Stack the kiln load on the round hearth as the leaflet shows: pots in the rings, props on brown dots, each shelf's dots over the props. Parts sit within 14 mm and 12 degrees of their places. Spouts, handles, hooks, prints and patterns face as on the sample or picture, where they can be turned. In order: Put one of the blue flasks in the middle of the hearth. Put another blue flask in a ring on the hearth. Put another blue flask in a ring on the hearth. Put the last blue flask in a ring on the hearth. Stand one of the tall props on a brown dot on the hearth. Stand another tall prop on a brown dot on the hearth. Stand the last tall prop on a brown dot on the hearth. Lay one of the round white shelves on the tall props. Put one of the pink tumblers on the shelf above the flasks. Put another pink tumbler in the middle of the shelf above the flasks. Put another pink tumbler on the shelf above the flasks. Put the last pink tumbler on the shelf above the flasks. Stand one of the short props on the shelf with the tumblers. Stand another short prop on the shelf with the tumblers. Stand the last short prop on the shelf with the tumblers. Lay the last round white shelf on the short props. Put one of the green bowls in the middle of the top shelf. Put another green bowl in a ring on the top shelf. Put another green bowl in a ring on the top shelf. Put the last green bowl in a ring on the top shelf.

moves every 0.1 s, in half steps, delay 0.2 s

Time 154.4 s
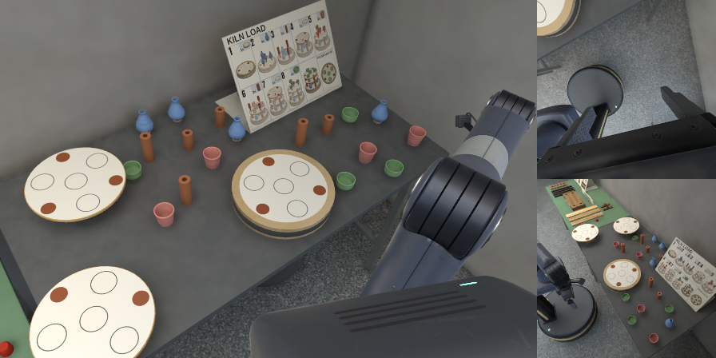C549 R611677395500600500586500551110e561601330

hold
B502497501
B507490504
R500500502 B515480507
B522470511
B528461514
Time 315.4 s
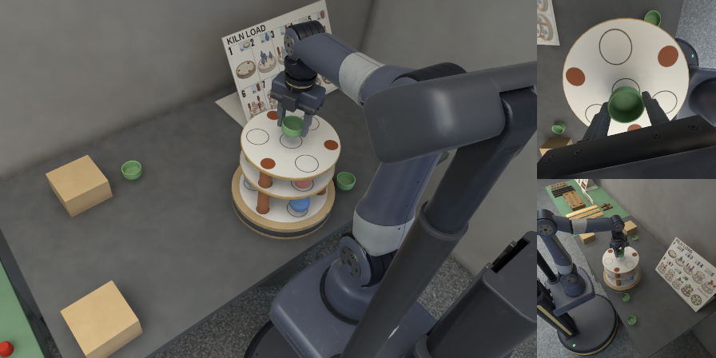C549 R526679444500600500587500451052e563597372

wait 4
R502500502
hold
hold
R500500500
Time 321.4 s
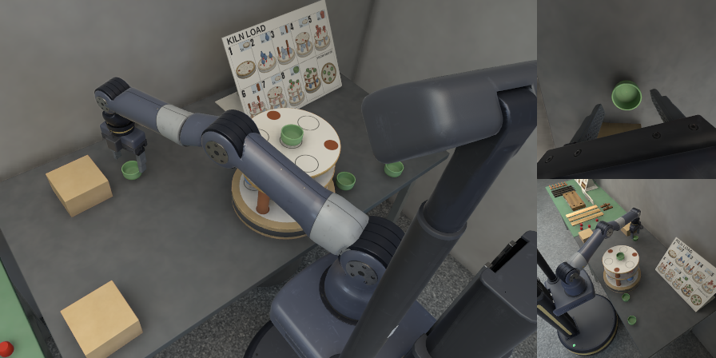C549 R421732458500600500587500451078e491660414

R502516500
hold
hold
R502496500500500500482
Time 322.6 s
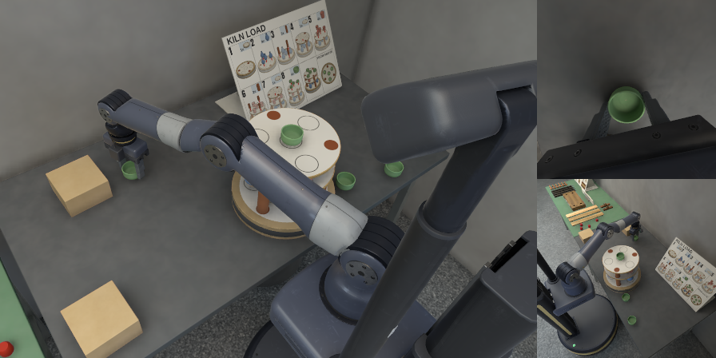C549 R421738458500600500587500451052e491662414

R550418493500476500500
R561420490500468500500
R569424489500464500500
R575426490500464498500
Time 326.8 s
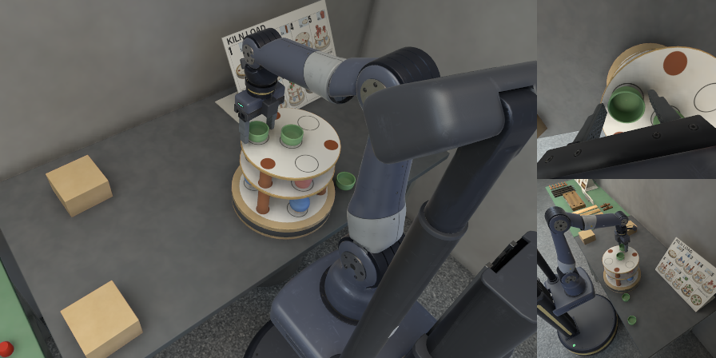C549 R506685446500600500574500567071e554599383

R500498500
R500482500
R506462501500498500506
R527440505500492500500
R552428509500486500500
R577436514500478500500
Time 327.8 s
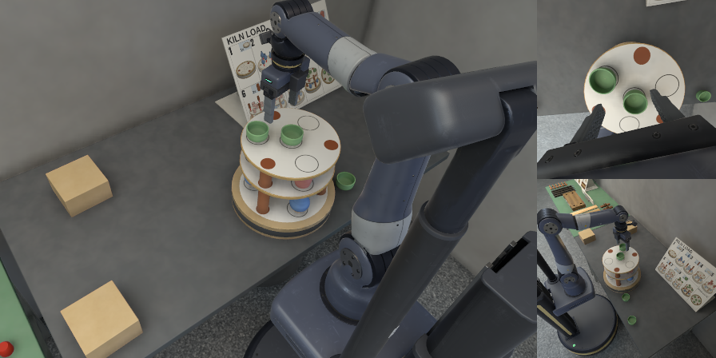C549 R521668449500600500562500579077e561597375

R608506520500464498500
R605524518500464498500
R599542517502466498500
R587562517502466498500
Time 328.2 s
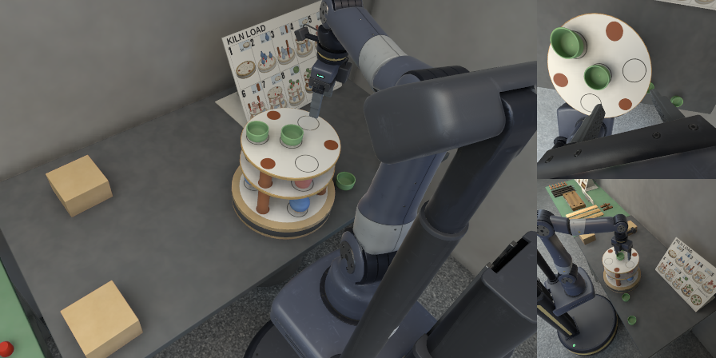C549 R542666452499600500542500591077e564597372

R575578514500466498500
R558594510500466498500
R543602506502466498500
R529606504502468500500
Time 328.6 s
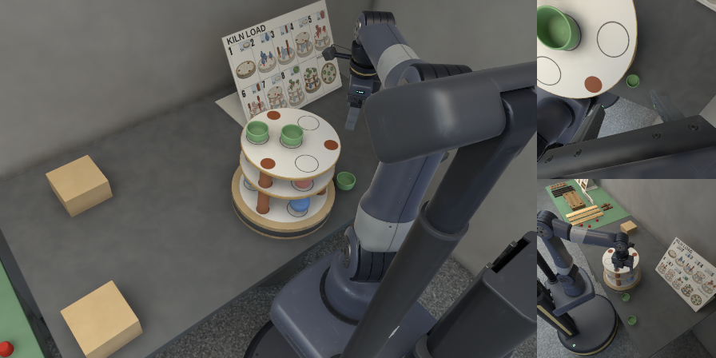C549 R562676456500600500517500599077e565597375

R519606504500472500500
R512608502500476498500
R506606501502482498500
R502604500502488500500
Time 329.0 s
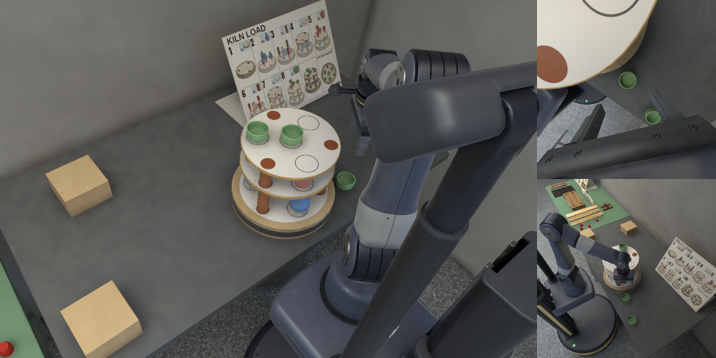C549 R571702458500600500489500599077e566599386

R502596500500492500500
R502572500500496500500
R500544500
R500520498
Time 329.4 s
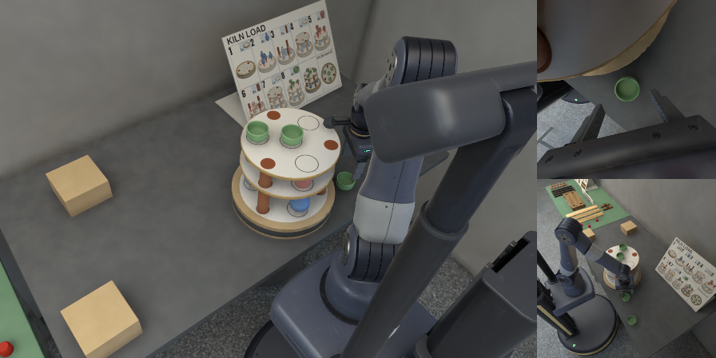C549 R572725458500600500479500598077e568603402

hold
hold
R500498500
R500502500
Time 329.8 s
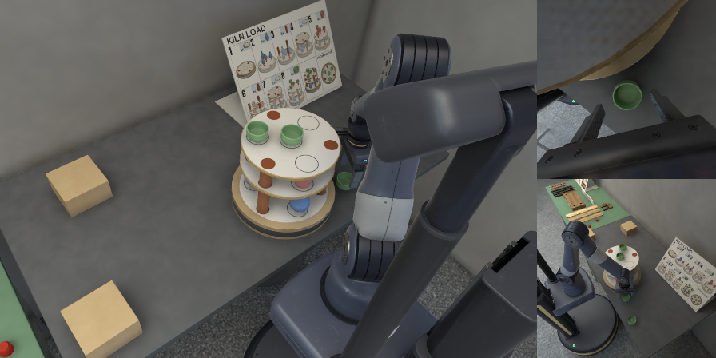C549 R572731458500600500478500598077e568605407

R500522500
R500540500500500500489
R500542500
R500532500
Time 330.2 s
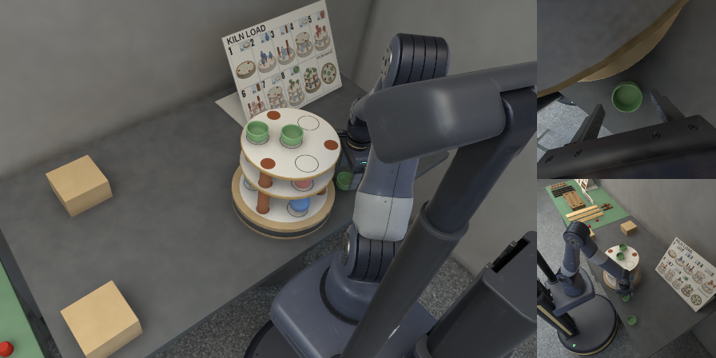C549 R572734458500600500478500598077e568606408

R500518498
hold
hold
R500498500500500500483
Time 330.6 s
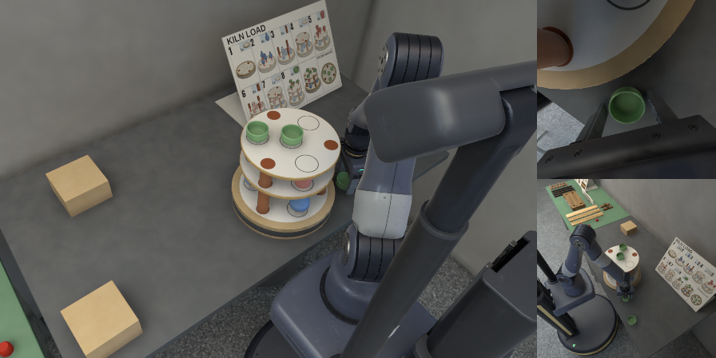C549 R572740458500600500478500598066e568609414

hold
hold
hold
R500500500500500500493
hold
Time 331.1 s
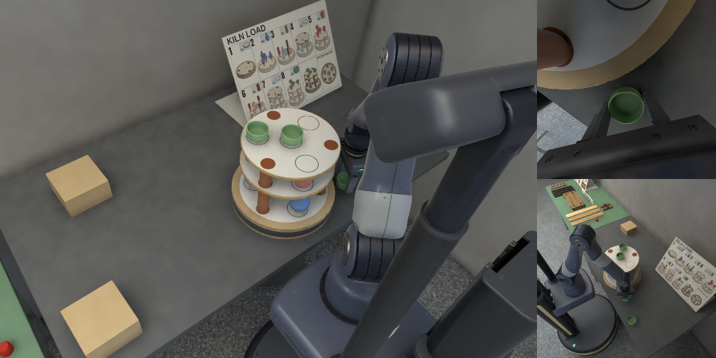C549 R572740458500600500478500598053e568609414

R500496500
R502486500
R502472500
R501446504
R499422510
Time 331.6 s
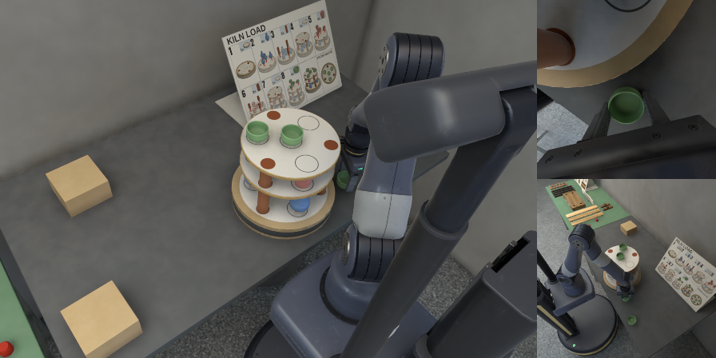C549 R572738458500600500478500598053e568609413

R500406516
R501402524
R500402532
R497404539
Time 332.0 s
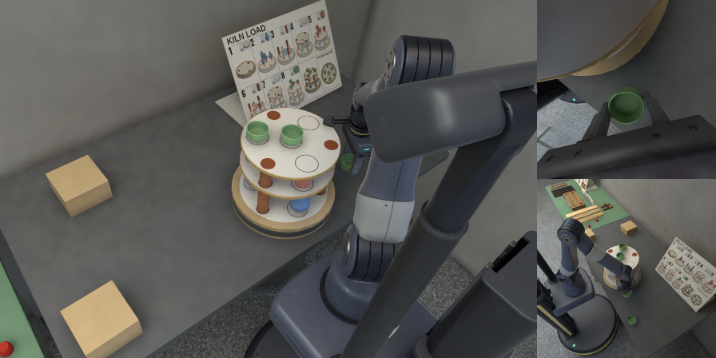C549 R572723460500600500478500598053e568603402

R490406544
R482410547
R470414544
R456418536
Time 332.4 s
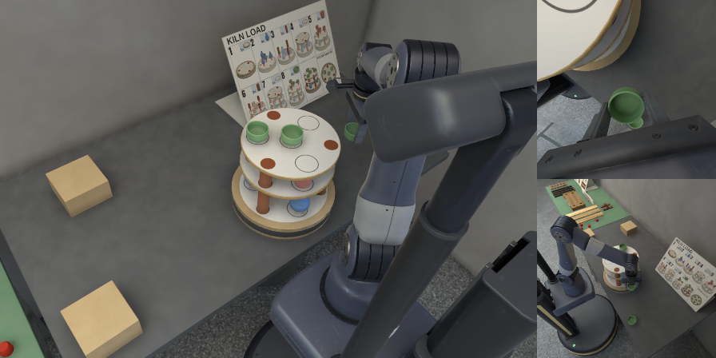C549 R571701468500600500478500598052e567601395

R438428516
R423440494
R417454471
R417468454
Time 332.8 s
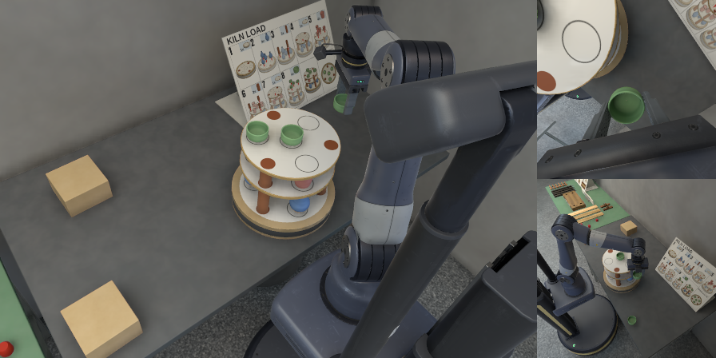C549 R561684475501600500478500598053e564601395

R426486445
R441502447
R462512461
R483518478
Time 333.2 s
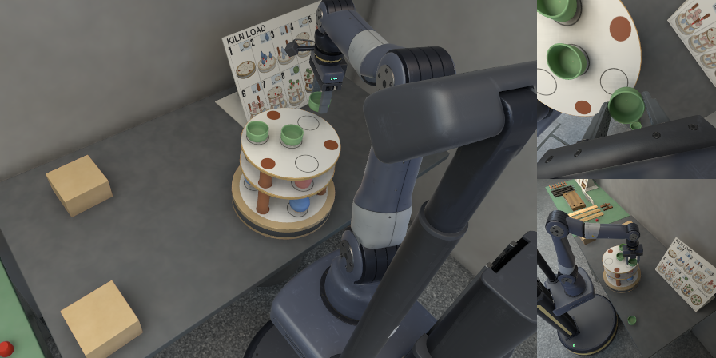C549 R542677465501600500479500598052e561599387

R495512491
hold
hold
hold
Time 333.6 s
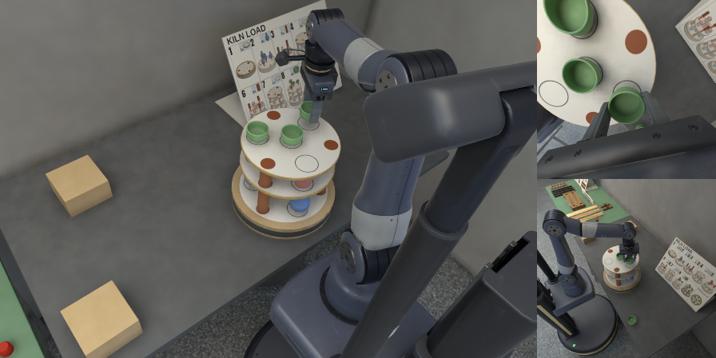C549 R538679461500600500478500598052e561598383

R502508500
R502518500
R500522500
R500520500
R500514500
